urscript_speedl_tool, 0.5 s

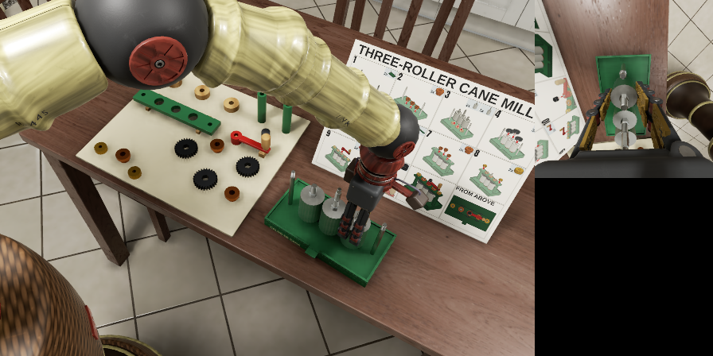R 189 801 456, 0 100 0, -57 0 -82, 48. Camera 898, 1 82 57, 100 -1 0

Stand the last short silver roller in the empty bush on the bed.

speedl(in_tool([0.001, 0.001, 0.001, 0.00, 0.00, 0.00]), a=5)
rq_move(134)
